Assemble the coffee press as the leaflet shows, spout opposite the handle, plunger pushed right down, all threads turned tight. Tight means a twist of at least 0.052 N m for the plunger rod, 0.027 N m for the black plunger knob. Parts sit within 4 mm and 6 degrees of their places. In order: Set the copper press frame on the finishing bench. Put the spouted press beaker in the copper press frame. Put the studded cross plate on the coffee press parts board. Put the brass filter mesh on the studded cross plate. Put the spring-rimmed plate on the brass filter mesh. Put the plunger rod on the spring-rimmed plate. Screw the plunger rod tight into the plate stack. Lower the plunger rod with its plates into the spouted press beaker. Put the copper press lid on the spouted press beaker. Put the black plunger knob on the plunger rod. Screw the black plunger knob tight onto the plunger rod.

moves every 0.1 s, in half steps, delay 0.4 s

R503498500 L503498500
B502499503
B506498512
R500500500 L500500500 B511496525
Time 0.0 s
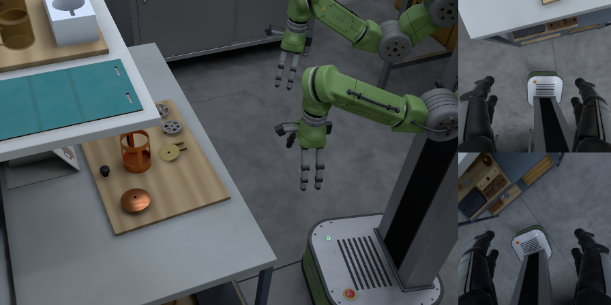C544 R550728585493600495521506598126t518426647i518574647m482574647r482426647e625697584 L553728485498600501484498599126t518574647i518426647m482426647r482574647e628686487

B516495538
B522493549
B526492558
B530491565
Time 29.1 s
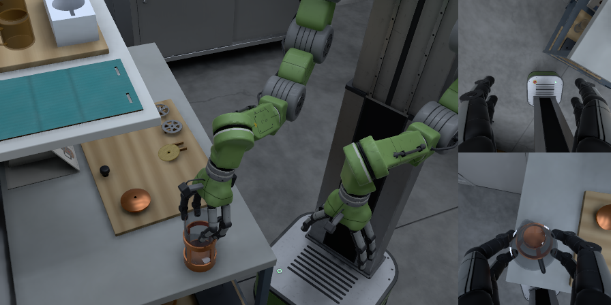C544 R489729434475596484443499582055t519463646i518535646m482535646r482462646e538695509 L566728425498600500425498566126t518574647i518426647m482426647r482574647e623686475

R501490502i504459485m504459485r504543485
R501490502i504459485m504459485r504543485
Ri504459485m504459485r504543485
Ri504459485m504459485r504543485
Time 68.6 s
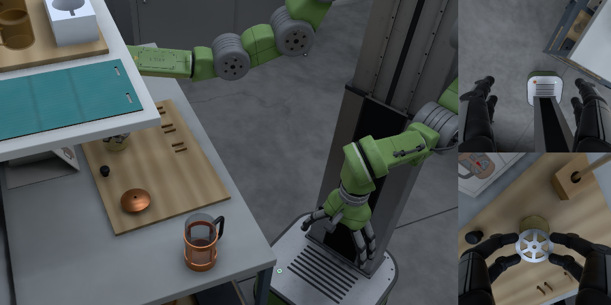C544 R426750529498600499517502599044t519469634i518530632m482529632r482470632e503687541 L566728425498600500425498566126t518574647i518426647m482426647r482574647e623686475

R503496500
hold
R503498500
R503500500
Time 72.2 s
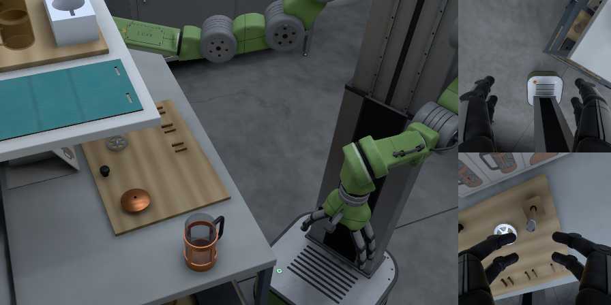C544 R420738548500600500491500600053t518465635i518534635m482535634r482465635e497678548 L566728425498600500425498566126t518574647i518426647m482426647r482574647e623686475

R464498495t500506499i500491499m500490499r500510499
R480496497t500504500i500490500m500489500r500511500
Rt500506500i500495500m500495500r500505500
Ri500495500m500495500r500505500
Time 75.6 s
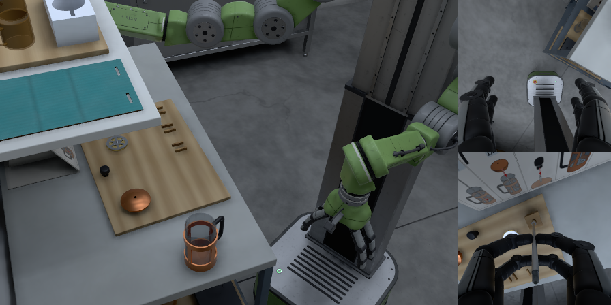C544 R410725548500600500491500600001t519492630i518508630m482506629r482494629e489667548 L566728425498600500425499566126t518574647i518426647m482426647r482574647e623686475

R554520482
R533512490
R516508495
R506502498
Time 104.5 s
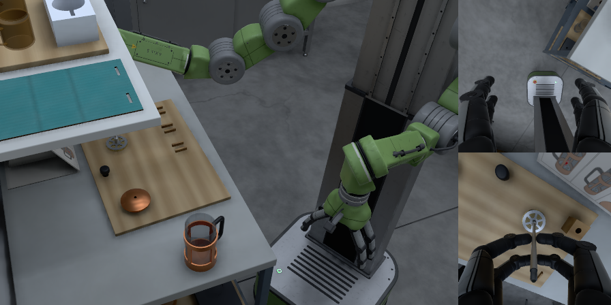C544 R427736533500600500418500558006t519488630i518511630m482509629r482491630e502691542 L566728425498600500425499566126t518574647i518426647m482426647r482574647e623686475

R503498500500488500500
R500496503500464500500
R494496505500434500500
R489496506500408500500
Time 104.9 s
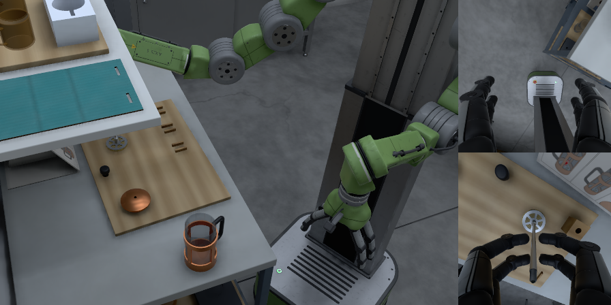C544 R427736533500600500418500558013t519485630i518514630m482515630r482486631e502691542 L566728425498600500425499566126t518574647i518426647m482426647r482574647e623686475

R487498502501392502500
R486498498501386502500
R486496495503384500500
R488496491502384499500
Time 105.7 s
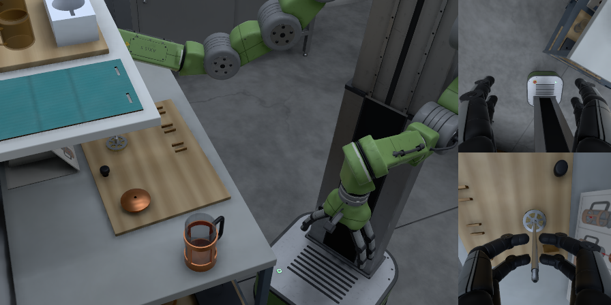C544 R422736533500600501417500445013t519485630i518514630m482515630r482485631e497686541 L566728425498600500425499566126t518574647i518426647m482426647r482574647e623686475

R504498482500386500500
R508498484501384502500
R512498486501384502500
R515498486500384500500
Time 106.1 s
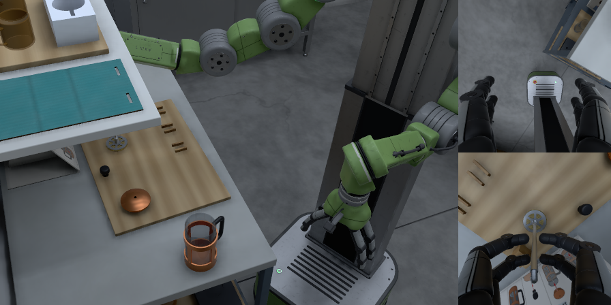C544 R420736530500600500488500401013t519485630i518514630m482515630r482485631e496683540 L566728425498600500425499566126t518574647i518426647m482426647r482574647e623686475

R517498490500384500500
R518496491500384500500
R521498494502386499500
R520498500502386499500
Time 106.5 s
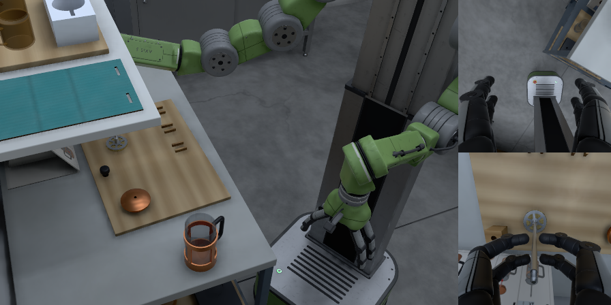C544 R421736526500600500567501426013t519485630i518514630m482515630r482485631e498683538 L566728425498600500425499566126t518574647i518426647m482426647r482574647e623686475

R521498504500384500500
R520498507500384500500
R518498511500384500500
R515498514500386500500
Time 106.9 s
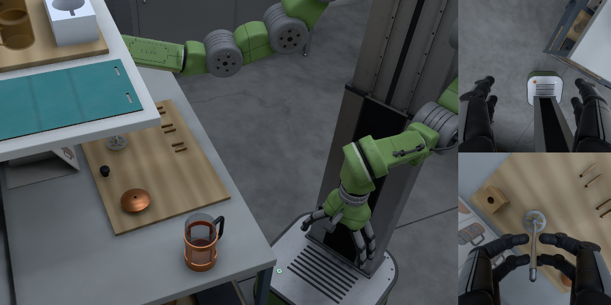C544 R425736525500600500600500502013t519485630i518514630m482515630r482485631e501683538 L566728425498600500425499566126t518574647i518426647m482426647r482574647e623686475

R511498514500386500500
R508498517503384500500
R504498519503384500500
R502498519500384500500
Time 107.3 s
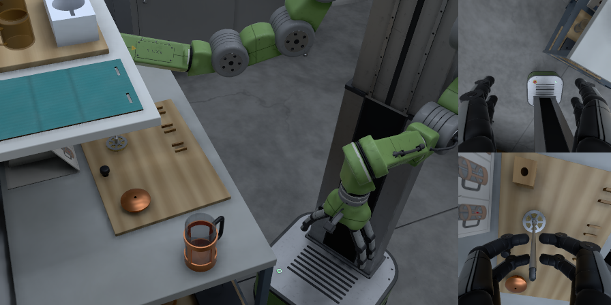C544 R428736527500600500564500577013t519485630i518514630m482515630r482485631e504683539 L566728425498600500425499566126t518574647i518426647m482426647r482574647e623686475

R498498517500396500500
R496496511500420500500
R499496506500450500500
R501496502500478500500
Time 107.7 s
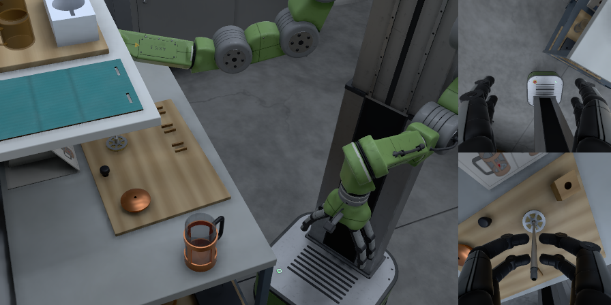C544 R429736530500600501483499599013t519485630i518514630m482515630r482485631e506680541 L566728425498600500425499566126t518574647i518426647m482426647r482574647e623686475

hold
R503498500
hold
Rt500506500i500495500m500495500r500505500
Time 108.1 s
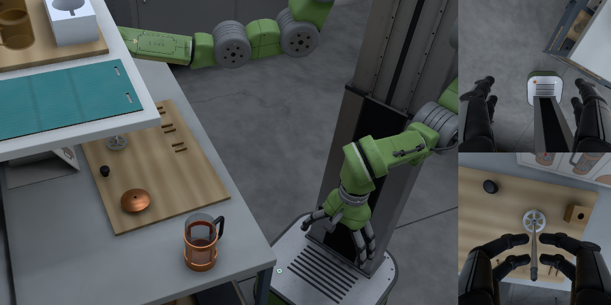C544 R428736532500600500437500578013t519485630i518514630m482515630r482485631e505678541 L566728425498600500425499566126t518574647i518426647m482426647r482574647e623686475

hold
Ri500495500m500495500r500505500
Rt500503500i500495500m500495500r500505500
Rt500498500i500500499m500495500r500505500
Ri500501500m500495500r500505500
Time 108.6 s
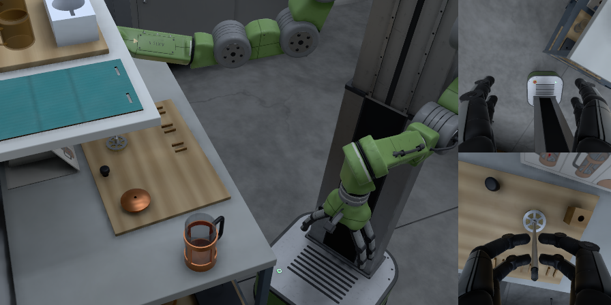C544 R428736532500600500437500577004t519490630i518511631m482511631r482489631e505678541 L566728425498600500425499566126t518574647i518426647m482426647r482574647e623686475

Rt500503498i500494497m500496497r500504497
Rt500508496i500488493m500491493r500509493
Rt500511494i500483490m500486490r500514490
Ri500485491m500487491r500513491
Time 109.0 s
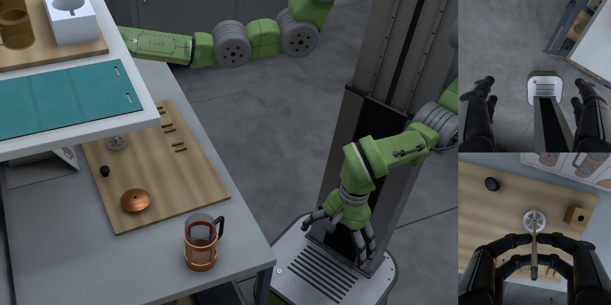C544 R428736532500600500437500577005t519489630i518510631m482507631r482493631e505678541 L566728425498600500425499566126t518574647i518426647m482426647r482574647e623686475

R503500500i500485491
R503504500
R504506499500512500500
R506506498500536500500
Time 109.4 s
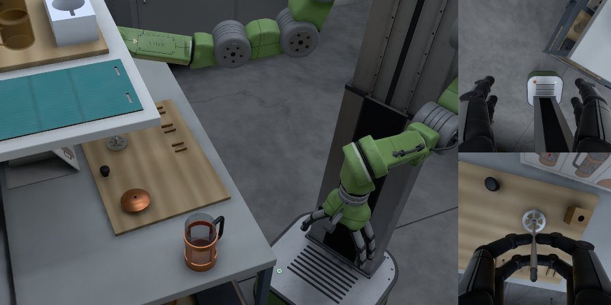C544 R428736532500600500437500577001t519491630i518508630m482506629r482494630e505678541 L566728425498600500425499566126t518574647i518426647m482426647r482574647e623686475

R507506492500566500500
R508506487500594500500
R506506485499610498500
R502506483499616498500
R500506483499616498500
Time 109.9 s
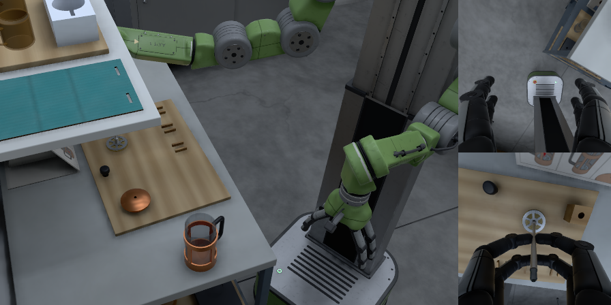C544 R429736531499600500458499591001t519491630i518508630m482506629r482494630e505680541 L566728425498600500425498566126t518574647i518426647m482426647r482574647e623686475

R496506485499616498500
R490506487499618498500
R487506490499618498500
R487506492497618500500
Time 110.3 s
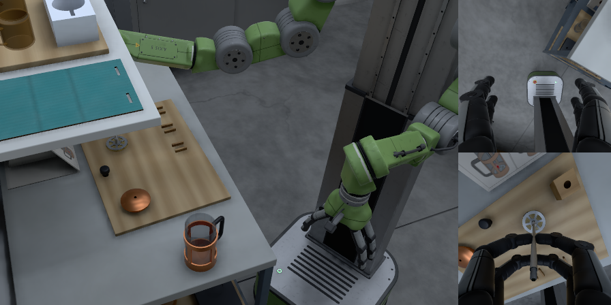C544 R429736528499600500529500596001t519491630i518508630m482506629r482494630e505682539 L566728425498600500425498566126t518574647i518426647m482426647r482574647e623686475

R486506498498616501500
R487506502500616500500
R486506505499616498500
R487506510497616500500
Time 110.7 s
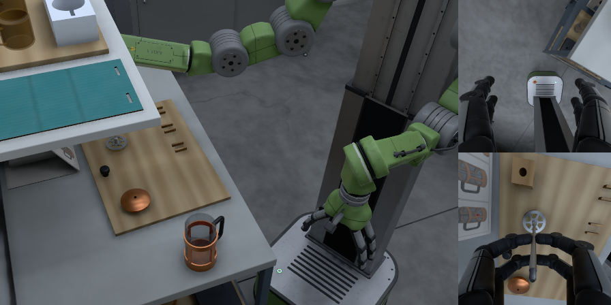C544 R426736525499600500595500530001t519491630i518508630m482506629r482494630e501683538 L566728425498600500425498566126t518574647i518426647m482426647r482574647e623686475

R490506513498618501500
R494506515498618501500
R496506518498618501500
R499506518498616501500
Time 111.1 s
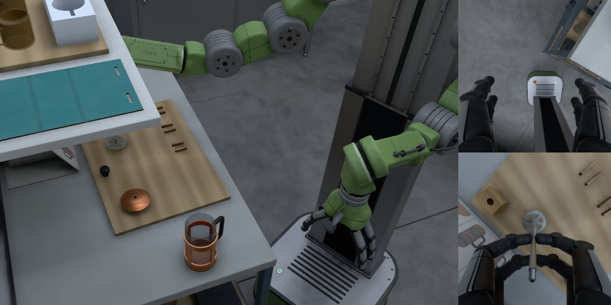C544 R422736525500600500586500448001t519491630i518508630m482506629r482494630e498683538 L566728425498600500425498566126t518574647i518426647m482426647r482574647e623686475

R502506519500616500500
R506506518500618500500
R510506517498618501500
R515506516498616501500
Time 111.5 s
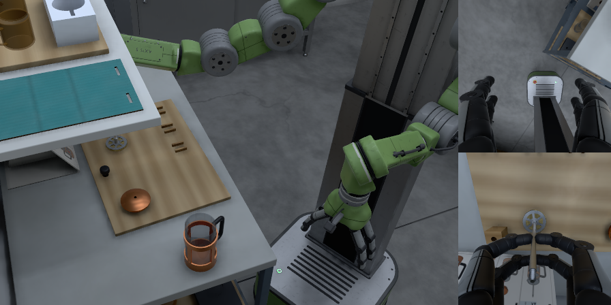C544 R420736528499600500527501404001t519491630i518508630m482506629r482494630e496683539 L566728425498600500425498566126t518574647i518426647m482426647r482574647e623686475

R518506514500616500500
R520506510500618500500
R522506506500618500500
R522506503500616500500
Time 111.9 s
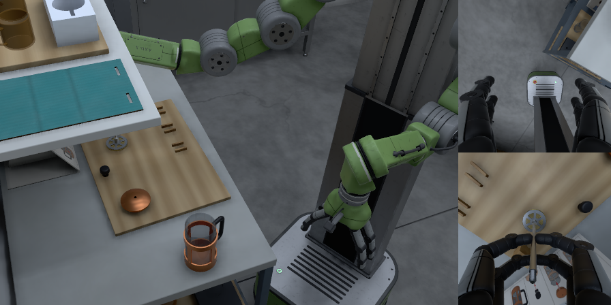C544 R421736532499600500436500423001t519491630i518508630m482506629r482494630e497685541 L566728425498600500425498566126t518574647i518426647m482426647r482574647e623686475

R524506499499616498500
R522506496499604498500
R516506495500582500500
R511506494500552500500
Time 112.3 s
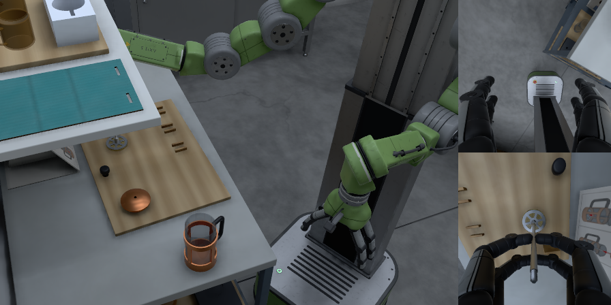C544 R424736534499600500400499498001t519491630i518508630m482506629r482494630e500689542 L566728425498600500425498566126t518574647i518426647m482426647r482574647e623686475

R508506497502524499500
hold
hold
R502498499500500500500
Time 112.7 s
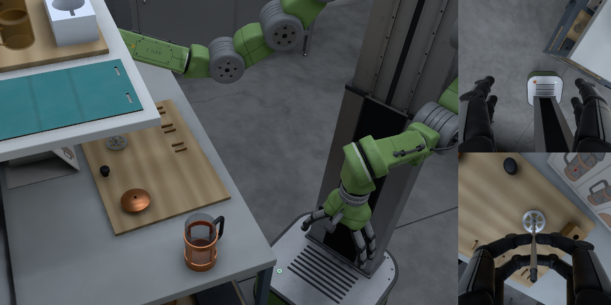C544 R427737533499600500415499553001t519491630i518508630m482506629r482494630e502691542 L566728425498600500425498566126t518574647i518426647m482426647r482574647e623686475

hold
R501500502
hold
hold
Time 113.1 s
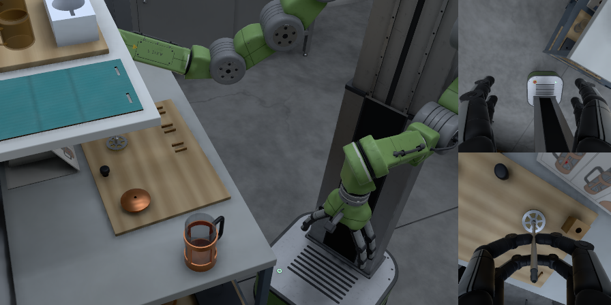C544 R427737533499600500418499558001t519491630i518508630m482506629r482494630e502692542 L566728425498600500425498566126t518574647i518426647m482426647r482574647e623686475

hold
R503498500
hold
Rm500488491r500512491
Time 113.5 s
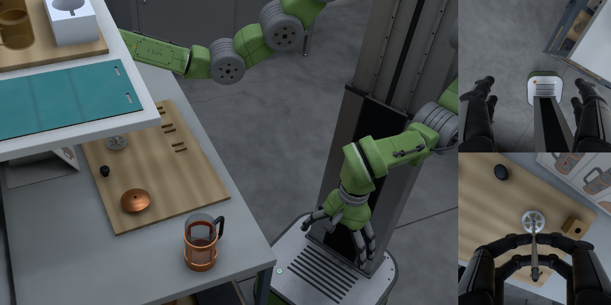C544 R427736533499600500418499558001t519491630i518508630m482506629r482494630e502692542 L566728425498600500425498566126t518574647i518426647m482426647r482574647e623686475

Rt500510493i500485492
R503498500t500509494i500487493m500490493r500510493
Rt500504498i500494498m500497498r500504498
Rt500499500i500500499m500502500r500498500
Ri500501500m500503500r500497500
Rt500498500i500502500m500503500r500496500
Rt500498500i500502500m500503500r500497500
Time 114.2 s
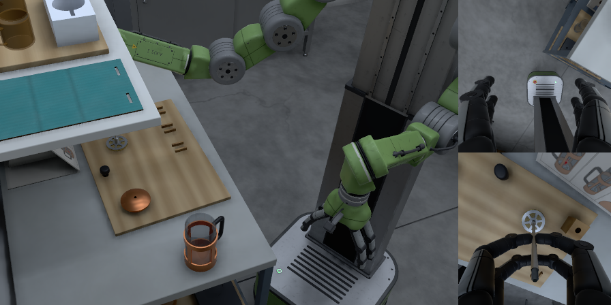C544 R427736533499600500418499558001t519491630i518508631m482506629r482494629e502691542 L566728425498600500425498566126t518574647i518426647m482426647r482574647e623686475

Rt500496500i500505500m500505501r500495501
Rt500495500m500506501r500494501
Rt500497500
Rt499500500
R503498500500498500500t500501500
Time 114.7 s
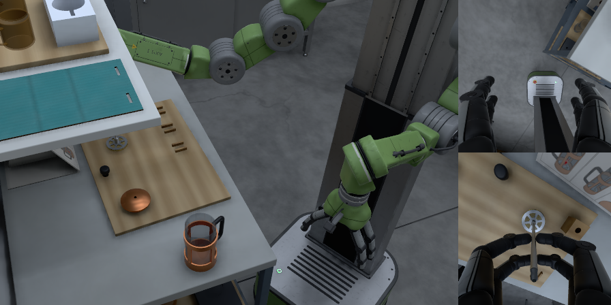C544 R427736533499600500418499558006t519488630i518510631m482510629r482490630e502691542 L566728425498600500425499566126t518574647i518426647m482426647r482574647e623686475

R501496502500480500500m500499500
R501494504500456500500m500499500
R495492506500426500500r500501500
R488490504502402499500
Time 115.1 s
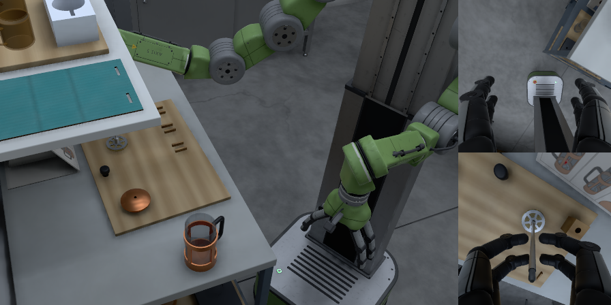C544 R427737533499600500418499557013t518485630i518514631m482515630r482485631e502691542 L566728425498600500425499566126t518574647i518426647m482426647r482574647e623686475

R483488500502388499500
R485490496500384500500
R487490492500384500500
R487488490501384502500
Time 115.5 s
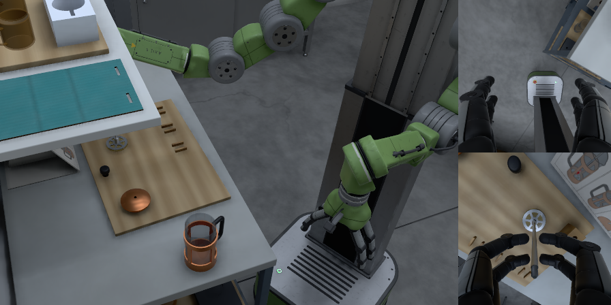C544 R426736534500600500402500520013t519485630i518514631m482515630r482485631e500689542 L566728425498600500425499566126t518574647i518426647m482426647r482574647e623686475

R490490487500384500500
R494490485500384500500
R497490482500384500500
R501490482501386502500
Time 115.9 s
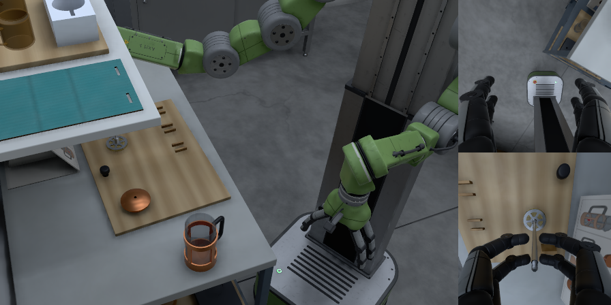C544 R422734533500600500420500439013t519485630i518514631m482514630r482486631e497685541 L566728425498600500425499566126t518574647i518426647m482426647r482574647e623686475

R506490481501386502500
R510490483500384500500
R512490483502384499500
R516492485502384499500
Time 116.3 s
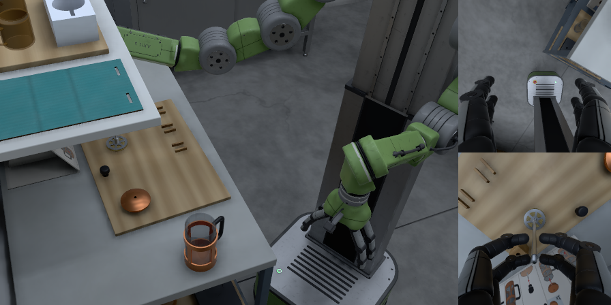C544 R420732530500600500494500400013t519485630i518514631m482514630r482486631e496682539 L566728425498600500425499566126t518574647i518426647m482426647r482574647e623686475

R520490490500384500500
R521490494500384500500
R520490497500384500500
R523490500500384500500
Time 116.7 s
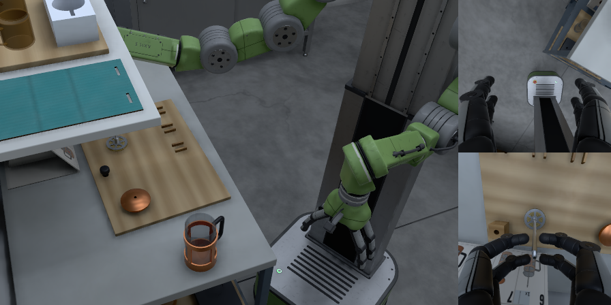C544 R421731526500600501572500430013t519485630i518514631m482514630r482486631e497680538 L566728425498600500425499566126t518574647i518426647m482426647r482574647e623686475

R521490504500386500500
R519492508503386500500
R517490512503384500500
R516490515502384499500
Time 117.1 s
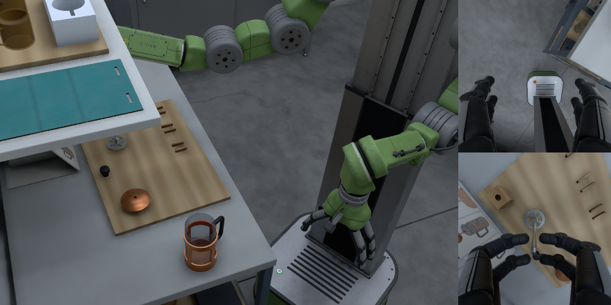C544 R425729525500600500600500509013t519485630i518514631m482514630r482486631e501679538 L566728425498600500425499566126t518574647i518426647m482426647r482574647e623686475

R513490518500384500500
R507490520500384500500
R503490520502384499500
R500490520502386499500
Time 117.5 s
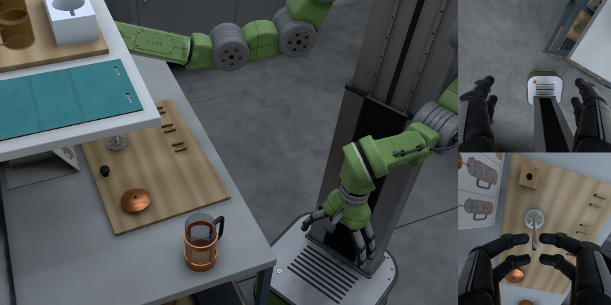C544 R429727527499600501550500587013t519485630i518514631m482514630r482486631e504677539 L566728425498600500425499566126t518574647i518426647m482426647r482574647e623686475

R498492514500404500500
R497494510500428500500
R499494506500460500500
R501496502500486500500
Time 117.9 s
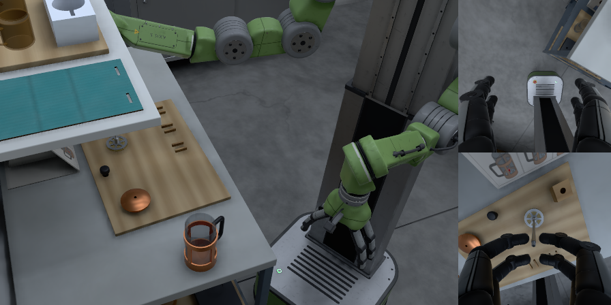C544 R429726531500600500477500597013t519485630i518514631m482514630r482486631e505673541 L566728425498600500425499566126t518574647i518426647m482426647r482574647e623686475

R503498500
hold
R503498500500500500500t500501500i500498500m500499500r500502500
Rt500505500i500495500m500495500r500505500
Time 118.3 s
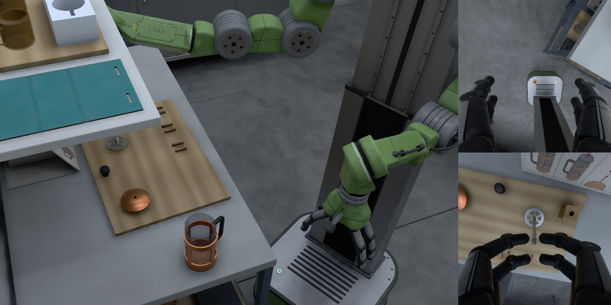C544 R428725532500600500437500578013t519485630i518514631m482514630r482486631e505671542 L566728425498600500425499566126t518574647i518426647m482426647r482574647e623686475

Ri500495500
Rt500504500i500495500m500495500r500505500
Rt500503500i500495500m500495500r500505500
Rt500498500i500500499m500495500r500505500
Rt500500499i500497498m500498499r500502499
